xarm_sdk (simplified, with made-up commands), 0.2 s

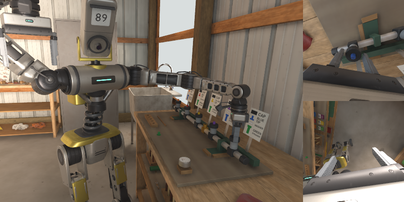R 255 -311 467, 0 0 -100, 0 -100 0, 110. L 557 400 138, 0 0 -100, -50 87 0, 57. Base. Camera 909 -460 499, -71 67 -23, 68 73 2
right.set_servo_cartesian([254.8, -311.3, 467.2, -179.9, 0.1, 0.1])
right.set_gripper_position(850)
left.set_servo_cartesian([556.9, 400.3, 137.8, -179.9, 0.0, -149.9])
left.set_gripper_position(438)
base.move(0.0, 0.0, 0.0)

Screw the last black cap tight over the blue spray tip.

right.set_servo_cartesian([255.2, -311.0, 467.1, -179.9, 0.1, 0.0])
left.set_servo_cartesian([556.7, 400.2, 136.2, -179.9, 0.1, -123.9])
